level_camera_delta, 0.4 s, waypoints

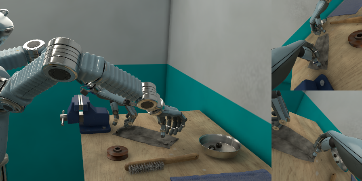R 128 448 1005, 0 100 0, 62 0 78, 25, tips 16 68 126, 25 109 127, 6 109 127, -11 110 122, -28 113 106. L -50 450 1095, -8 100 0, -100 -8 -3, 29, tips 16 -66 127, 25 -111 127, 7 -112 127, -11 -112 122, -27 -115 106. Camera 500, 1 27 96, 100 -3 0

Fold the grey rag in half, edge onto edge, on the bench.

R500476500500500500499t500501500i500500500m500500500r500500500l500499500 L500475500500500500501t500500500i500500500m500501500r500500500l500500500
